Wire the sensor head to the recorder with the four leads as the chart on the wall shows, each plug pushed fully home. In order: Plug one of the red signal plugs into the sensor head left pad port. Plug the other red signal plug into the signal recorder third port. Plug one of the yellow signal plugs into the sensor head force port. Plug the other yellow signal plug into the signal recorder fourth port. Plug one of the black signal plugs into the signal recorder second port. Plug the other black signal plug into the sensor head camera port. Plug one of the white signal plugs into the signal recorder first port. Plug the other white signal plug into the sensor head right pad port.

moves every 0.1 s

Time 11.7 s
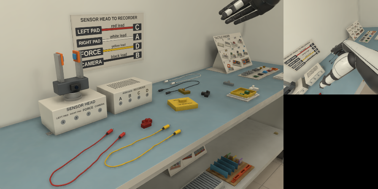C520 R579504506419555519524502597136t521485675i530648677m506649678r482650673l460647646e689482379

hold
B501502500
B504507500
B507514500
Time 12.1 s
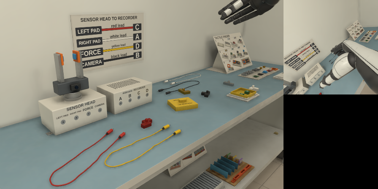C520 R578503505418555519524502597136t521485675i530648677m506649678r482650673l460647646e687482378

B511522500
B514529500
B517534500
B520540500
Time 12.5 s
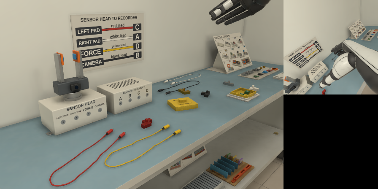C520 R565503497418555519524502597136t521485675i530648677m506649678r482650673l460647646e676482371

B523546500
B525550500
R499500500 B527553500
B529557500
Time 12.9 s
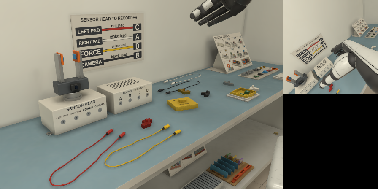C520 R546504486419555519524502597136t521485675i530648677m506649678r482650673l460647646e655482359

B531561500
B532563500
B531562500
B531562500
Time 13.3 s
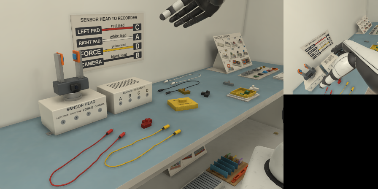C520 R520504470419555519524502597136t521485675i530648677m506649678r482650673l460647646e629482343

B531562500
B531561500
B530559500
B528556500
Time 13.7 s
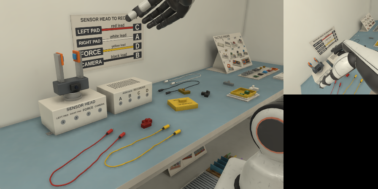C520 R491504453419555519524502597136t521484675i530648677m506649678r482650673l460647646e603482328

B526551500
B524547500
B521541500
B518536500
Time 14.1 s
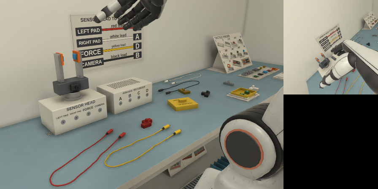C520 R474504443419555519524502597136t521484675i530648677m506649678r482650673l460647646e583482316

B515530500
B512524500
B508517500
B505509500
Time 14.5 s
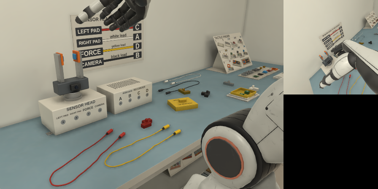C520 R463504436419555519524502597136t521484675i530648677m506649678r482650673l460647646e573482310

hold
hold
hold
hold
hold
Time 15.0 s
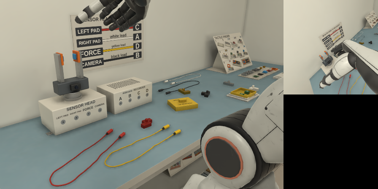C520 R463504436419555519524502597136t521484675i530648677m506649678r482650673l460647646e572482310

hold
hold
Ri498500500m500482499r500493501l500499500
Ri495500500m500444486r500461498l502479508
Ri493500499m502420452r502416467l507436502
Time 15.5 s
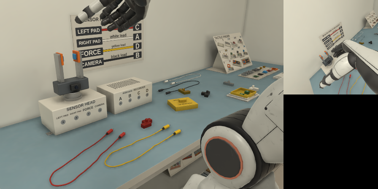C520 R463504436419555519524502597123t521485675i527648677m505610671r482624673l461635651e572482310

Ri494500499m503435432r503418431l510412468
Rm503469444r502453431l507433435
Rr501488459l503473440
Rr501499489l500500468
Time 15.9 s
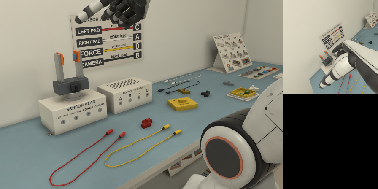C520 R463504436419555519524502597099t521484675i522648676m509562606r485556601l469554590e572482310

Rr501500497l501500494
Rr501500497l501500497
Rr500500497l501500498
R500503502500501500500t500504501i499489502r500501495
R499511505500504499500t500509501i499483502r500501496
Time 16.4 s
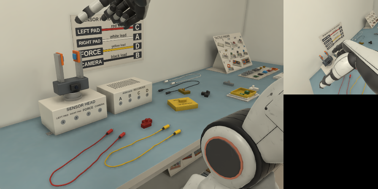C520 R463504437419555520525502597098t521485675i522646676m509562606r486556596l470555585e572482310

R497519507499507498500t500511501i500482501
R497519507499509497500t500513500i500487500
R498514506499511497500t500512500i500488500
R498513506499512497500t500513500i500486500
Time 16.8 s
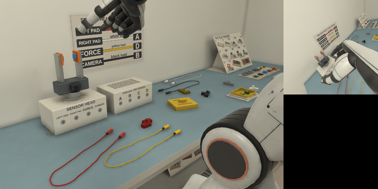C520 R462512440424558529537502593071t522501676i521625678m509562606r486557594l470555585e574480316

R497515507499514496500t500513500i500487498
R497517508498517495500t500512500i500487490
R496517508498518496500t500511500i502487481
R496518508498517496500t500510497i502489482
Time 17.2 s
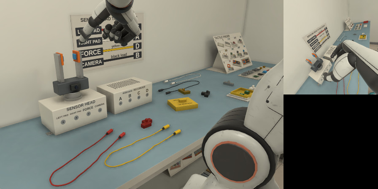C520 R462519444436563544558502581047t522516676i522605668m509562606r486557594l470555585e571475329

R496519508497518496500t500510490i502490489
R496519508496518496500t501511482i501491496
R496519508496517496500i501494499
R496519508496517496500t501508488i500496500
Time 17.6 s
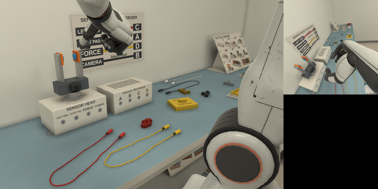C520 R461527448453569556577501563027t523530660i524594656m509561606r486557594l470555585e557469340

R497519508496517497500t501510494i500498500
R497519508496518497500t501510497
R497519509496518497500t500500502i501496499m500500499r500500499l500500499
R497519509495517498500t500497500i500499500m500501500r499500500l500501500
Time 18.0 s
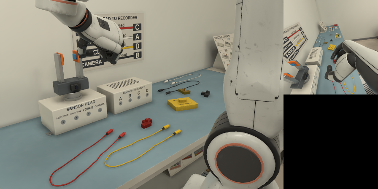C520 R461535451470573561590501543017t524539655i524593657m509561606r486557594l470555585e539468350

R497519509495517498500t500500498i500498499r499500500
R497518508496517498500t501511495i501492497m500500497r500500497l500501498
R497518509496517499500t501505499i500501500m500500501r501500500l501500500
R497518510495517500500m500500501
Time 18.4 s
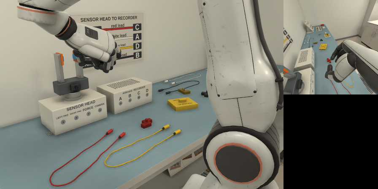C520 R460544455491579561599500515010t524543653i525587655m509561603r486557592l469556583e521471359

R497518511495517500500r500500502
R497517511495517500500
R497516512495517500500
R496515514496515500500
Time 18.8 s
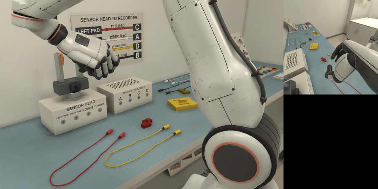C520 R459552460506583555599500488015t524541654i525592656m509562606r486557594l470556585e506479371

R495516518497514500500
R495514519497511501500
R497510518
R498506514
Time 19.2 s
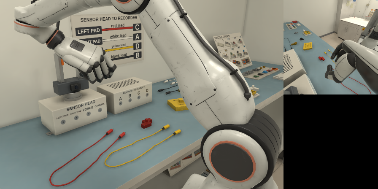C520 R457559467515586549596499472015t524541654i525592656m509562606r486557594l470556585e496488381

hold
R500499501
hold
hold
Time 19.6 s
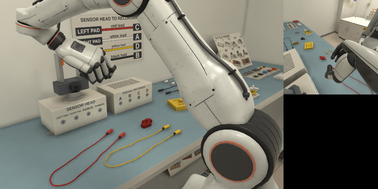C520 R456560469514586549596500472015t524541654i525592656m509562606r486557594l470556585e496489382

hold
hold
R502498499
hold
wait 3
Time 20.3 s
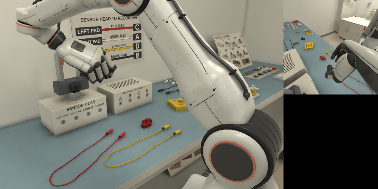C520 R456559469514586550596500473015t524541654i525592656m509562606r486557594l470556585e496489382

R501503500e499505501
R501509500e499511501
R502514499e499516501
R502518499e500519500
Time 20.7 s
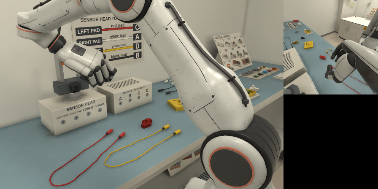C520 R456563469514586549596500473015t524541654i525592656m509562606r486557594l470556585e496493382

R501523499e499522501
R501525500e498523501
R501525500e498523501
R501521500e499522501
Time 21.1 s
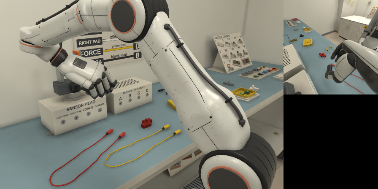C520 R457574469514586550596500473015t524541654i525592656m509562606r486557594l470556585e496503382

R501520499e499521500
R501520499e499521500
R501520499e499522501
R501519500e499522501
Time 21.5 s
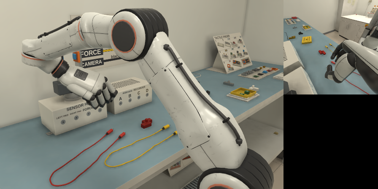C520 R456584469514586550596500473015t524541654i525592656m509562606r486557594l470556585e496512382

R501520500e499522501
R501521500e499522501
R501520499e499521500
R501520499e499521500
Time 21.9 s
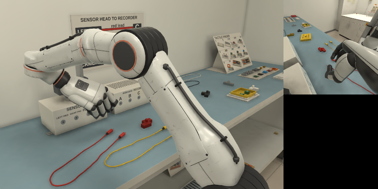C520 R456593469514586550596500473015t524541654i525592656m509562606r486557594l470556585e496521382

R501519499e500521500
R501520500e499522501
R501520500e499522501
R501518500e500521500
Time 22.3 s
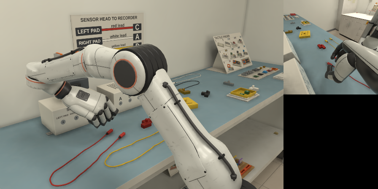C520 R456602469514586550596500473015t524541654i525592656m509562606r486557594l470556585e496531382

R501512499e500519500
R501506499e500511500
hold
hold
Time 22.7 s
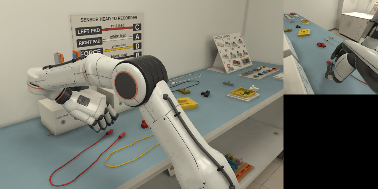C520 R456606469514586550596500473015t524541654i525592656m509562606r486557594l470556585e496536382

R501500500500501500500
hold
hold
R506506499
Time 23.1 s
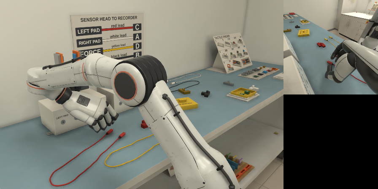C520 R457606469515586550596500472015t524541654i525592656m509562606r486557594l470556585e496536382

R511513499
R512517499
R511519498
R508518498
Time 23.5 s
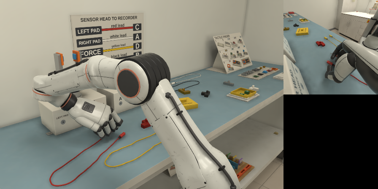C520 R461613469515586550596500472015t524541654i525592656m509562606r486557594l470556585e498534382

R505515499
R503511499
R502508499
R501504500
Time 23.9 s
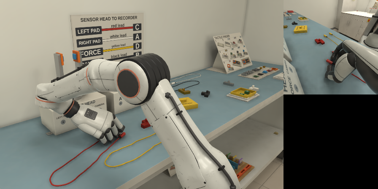C520 R462619469515585550596500472015t524541654i525592656m509562606r486557594l470556585e498535382

R501502500
hold
hold
R501501500t500499501
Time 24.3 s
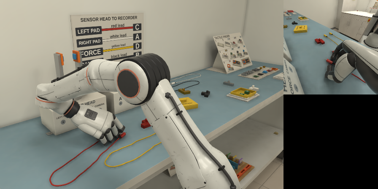C520 R462619469514586550596500472015t525541654i525592656m509562606r486557594l470556585e498535382

R501500500t500504501i500498501
Rt500506501i500496501
Rt500505500i500495500
Ri500495500
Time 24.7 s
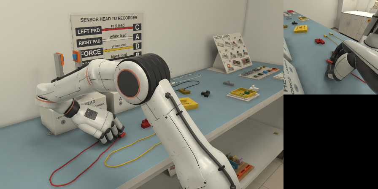C520 R462618469515586550596500472009t525546655i525590657m509562606r486557594l470556585e498535382

Rt499502500i500495500
Ri501495500
Ri501495500
Rt500503500i501495500
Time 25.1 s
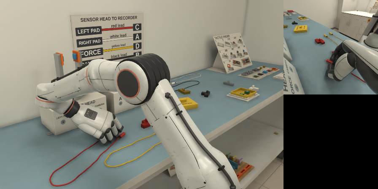C520 R462619469514586550596500472004t525547655i526584657m509562606r486557594l470556585e498535382

Rt499504500i500495500
Ri500495500
Rt499504500i499501500
Rt500501499i501498499
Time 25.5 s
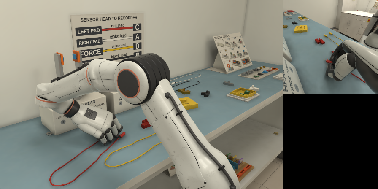C520 R462618469514586550596500472001t525549655i526581657m509562606r486557594l470556585e498535382

Rt500504498i501495497m500500496r500500497l500500497
Rt501506496i502491495r500500496
Rt500507497i501492496m500500495r500500496l501500496
Rt500508497i501492497m500500495r500500496l501501496
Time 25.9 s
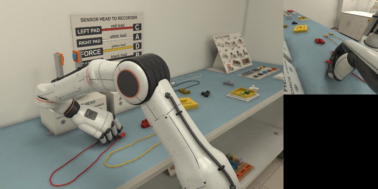C520 R462619469515586550596500472000t525550654i526579656m509562601r486557590l470556581e498535382

Rt500505499i500495499r500500496
Rt500506498i501495498m500500496r500501496l501501497
R501500499i501494497m500500496r500501496l500501497
Rt501508497i502493496m500500496r500501496l500501497
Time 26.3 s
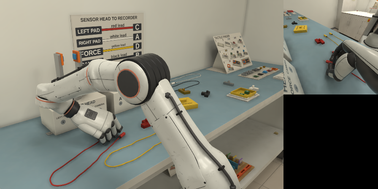C520 R462619469515586550596500472000t525550654i526579657m509562595r486558585l470558577e498535382

Ri501493496m500500496r500501496l500501497
R501499499m500500496r499501496l500501497
R499492498m500501496l500501497
R497483497500499500500t501506498i501494497r499502498
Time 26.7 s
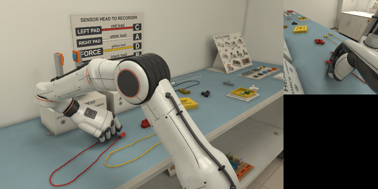C520 R462616468515586549596500472000t524550654i526579656m509563590r486558581l469559573e498535382

R495476496500498500500t501503498i501497498m500502498
R494473495500495500500t501503499m500501500r500502499
R492474494500490500500
R492478493500485500500i500497499r500501500l500500501
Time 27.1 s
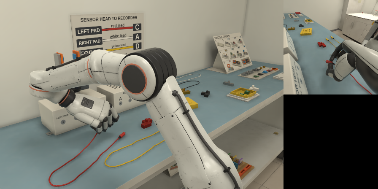C520 R458606466509586550599500484000t525550654i526579656m509564590r486560580l469559572e501531378

R491482492500482500500m500500501
R489483491501482500500t501504498i501496498
R487485490501482500500t501505498i501495497m500500499l501500500
R486489489500482500500t501506498i501494497r500501499l501500499
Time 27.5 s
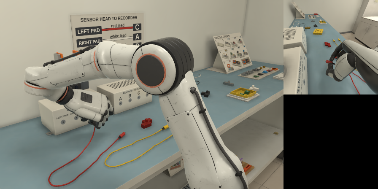C520 R452599462495586551599499511000t525550654i526579656m509564590r486561580l469559573e508524369

R484492488500481501500t501507498i501493497
R483495488500481501500t501507497i501493496
R484498489500482500500
R483500489499482500500t501508497i501492496
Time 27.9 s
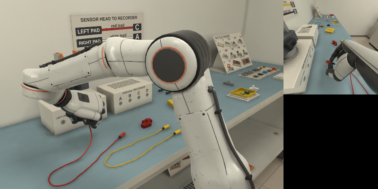C520 R443598457480586548592499539000t525551654i526579656m509564589r486561580l469559572e515520363

R482502491499482501500
R482503494500482501500
R482507497500482501500
R483510501500483501500
